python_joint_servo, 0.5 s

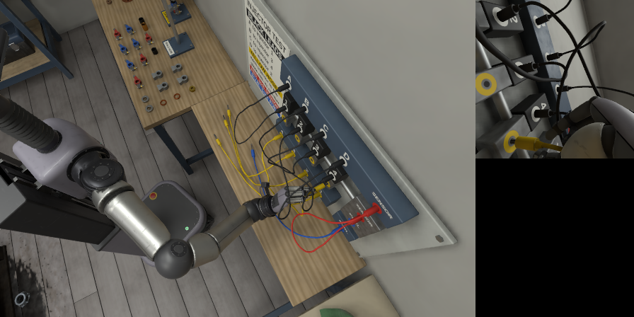R joints 68 97 73 95 -61 86 -34, 422 -586 1062, 71 -70 4, 2 7 100, 8, tips 12 24 105, 13 54 105, 6 36 62, -8 34 55. Torso joints 776. Base. Camera 174 -617 1819, 24 31 -92, 66 -75 -8
arm.servo_j([1.189, 1.696, 1.275, 1.660, -1.070, 1.499, -0.601])
arm.gripper.move(0.008)
arm.move_thumb(0.012, 0.024, 0.105)
arm.move_index(0.013, 0.054, 0.105)
arm.move_middle(0.006, 0.036, 0.062)
arm.move_ring(-0.008, 0.034, 0.055)
torso.move(0.776)
base.move(0.000, 0.000, 0.000)

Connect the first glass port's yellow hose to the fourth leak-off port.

arm.servo_j([1.198, 1.651, 1.278, 1.601, -1.058, 1.480, -0.593])
arm.gripper.move(0.000)
arm.move_thumb(0.014, 0.036, 0.103)
arm.move_index(0.014, 0.043, 0.103)
arm.move_middle(0.005, 0.037, 0.062)
arm.move_ring(-0.008, 0.033, 0.055)
